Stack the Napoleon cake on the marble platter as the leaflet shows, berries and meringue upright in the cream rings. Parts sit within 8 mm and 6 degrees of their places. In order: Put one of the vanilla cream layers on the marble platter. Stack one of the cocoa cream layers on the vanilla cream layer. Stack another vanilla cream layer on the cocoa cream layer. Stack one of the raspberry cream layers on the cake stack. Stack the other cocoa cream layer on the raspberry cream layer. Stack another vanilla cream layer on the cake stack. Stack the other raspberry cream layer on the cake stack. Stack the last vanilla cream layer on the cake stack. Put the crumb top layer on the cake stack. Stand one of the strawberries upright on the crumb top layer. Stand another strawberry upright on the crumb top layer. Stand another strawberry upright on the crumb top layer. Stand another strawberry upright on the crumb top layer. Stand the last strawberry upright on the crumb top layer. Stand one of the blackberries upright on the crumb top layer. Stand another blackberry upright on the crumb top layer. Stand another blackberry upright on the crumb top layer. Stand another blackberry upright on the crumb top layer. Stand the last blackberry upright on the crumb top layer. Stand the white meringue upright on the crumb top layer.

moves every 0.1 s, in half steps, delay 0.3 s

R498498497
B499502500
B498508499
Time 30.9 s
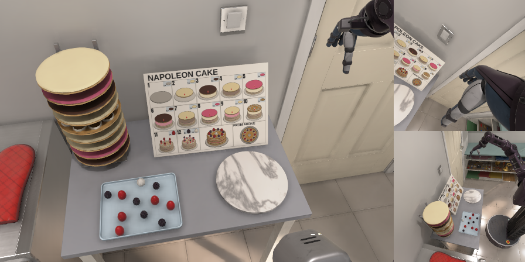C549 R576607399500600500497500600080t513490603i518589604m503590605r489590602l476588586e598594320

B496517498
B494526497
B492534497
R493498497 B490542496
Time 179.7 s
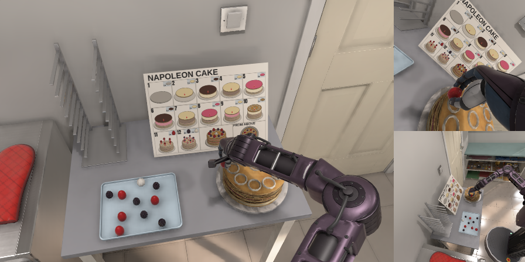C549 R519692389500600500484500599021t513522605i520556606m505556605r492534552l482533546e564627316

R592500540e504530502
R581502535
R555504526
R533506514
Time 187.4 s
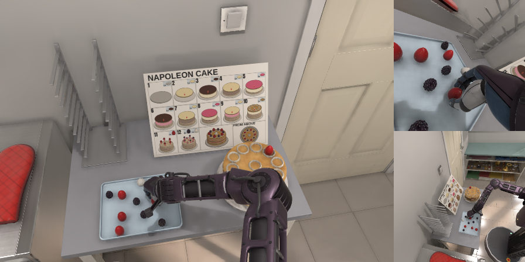C549 R462724373500600500437500578022t513522605i520557605m505556605r492534554l482533549e532647334

R514428500e519438492
R543428503r500501499e539436483
R574442506
R598450509
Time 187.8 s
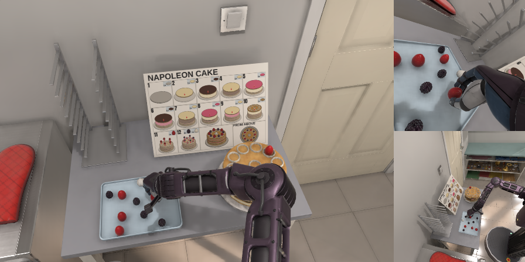C549 R463716373500600500437500578021t513522605i520557605m506556605r492534552l482533547e533642334

R605454509
R608456510e584480453
R609456512e582490450
R609462512e575494447
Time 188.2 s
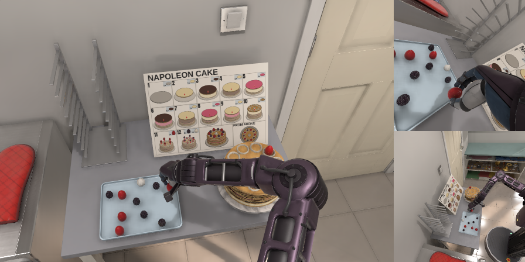C549 R479704375500600501437499578021t513522604i520557605m506555605r492535551l482534547e545631329

R610468511e568502447
R613476511e562510449
R613482511e556518451
R616490512e549526455
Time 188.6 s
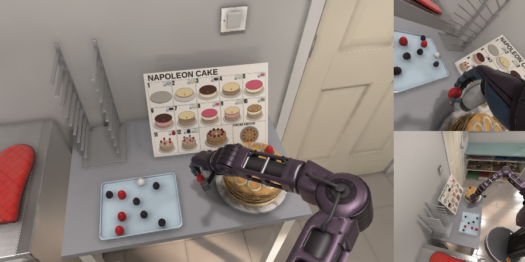C549 R502696377500600500437499578021t513522604i520557605m506555605r492535551l482534547e561628319

R616496512e541530461
R615500514e533528466
R614500513e526526471
R609500512e519524478
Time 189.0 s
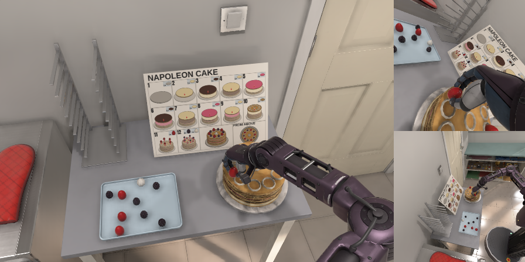C549 R529693380500600500437500578021t513522604i520557605m506555605r492535551l482534547e575633306

R595502509e511518488
R569506507
R543508503
R518504502
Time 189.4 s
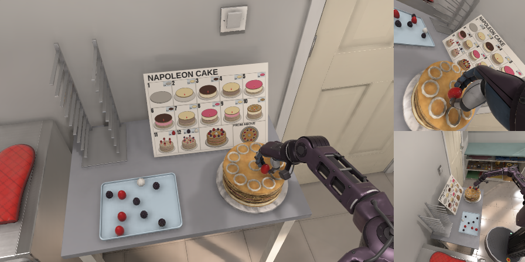C549 R549693382500600500437500578021t513522604i520557605m506555605r492535551l482534547e579637302

hold
hold
hold
R498506497
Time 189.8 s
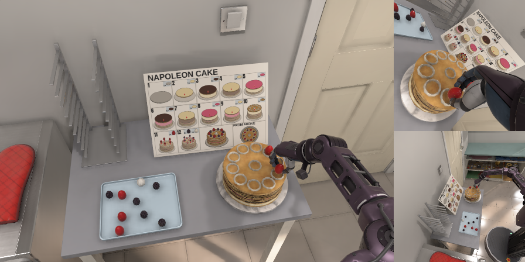C549 R557694383500600500437500577021t513522604i520557605m506555605r492535551l482534547e579639301

R498514497
R499520498
R499520498
R499516498t501505499
R498510497t501504499i500499500m500498500
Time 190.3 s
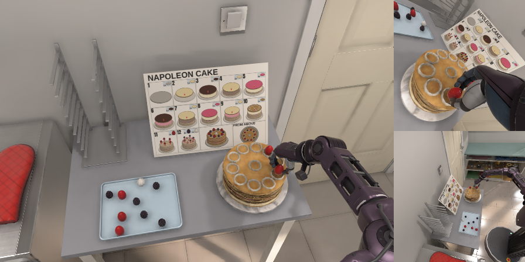C549 R557696383500600500437500577021t513522604i520557605m506555605r492535551l482534547e579641301

R496506498t500501500m500499500
Rt499499500i500501500m500501500
Rt500496500i500503500m500503500
Ri500504500m500504500
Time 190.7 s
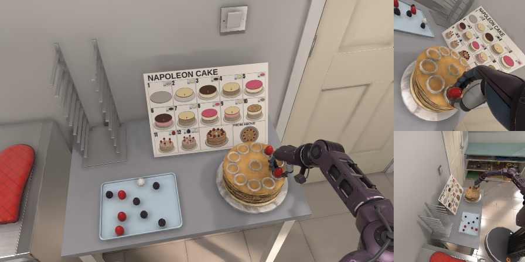C549 R557699383500600500437500577021t513522604i520557605m506555605r492535551l482534547e579642302

R499498498i500502500
Rm500503500r500500502l500500501
Rt500499500r500499502
R499496498r500499503l500500501
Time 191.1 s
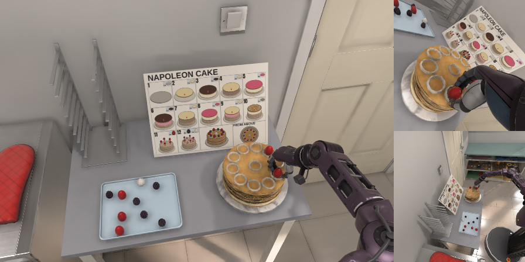C549 R557700383500600500437500577028t513518605i520560605m506559606r492535551l482534547e579642302

R499486498l500500501
R496472498i500501501r500500502l501499502
R489456498
R479448497t500498500i500503500m500502499l500500501
R452462496l500500501
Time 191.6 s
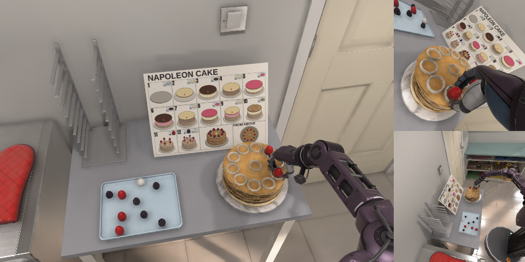C549 R557699383500600500437500578031t513518604i520560605m506561606r492534554l482534548e579642301

R425480495500502500500e491474508
R400494494m500501500
R389498492500502500500
R382498492500502500500
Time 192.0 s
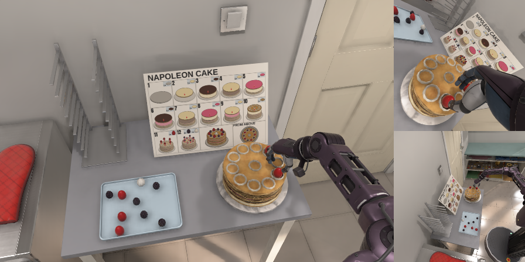C549 R551690382500600500437500578034t513516604i520563605m506563605r492534555l482533550e579636302

R382498492e464470536
R382500492500504500500e454466543
R385504493e450470543
R385508493499504503500e442474546
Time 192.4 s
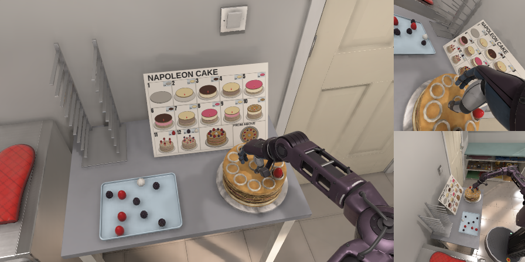C549 R532690382501600500438500579035t513516604i520564605m506563605r492534555l482533550e575633306

R385512493
R384518491500504500500
R386522492500504500500
R386526492500504500500
